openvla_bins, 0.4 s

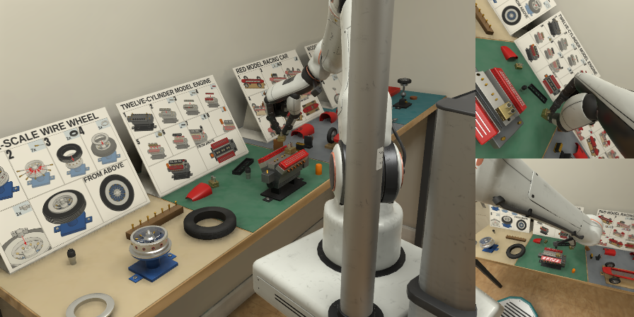R 138 -91 1519, 4 79 61, -94 -18 30, 0, tips 21 56 176, 23 78 178, 9 64 89, -14 60 80, -31 59 72. Base. Camera 641, -5 -92 -38

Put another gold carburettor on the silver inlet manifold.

124 117 61 129 164 142 0 128 128 128 128 128 128 128 128 128 128 128 128 128 128 128 128 128 128
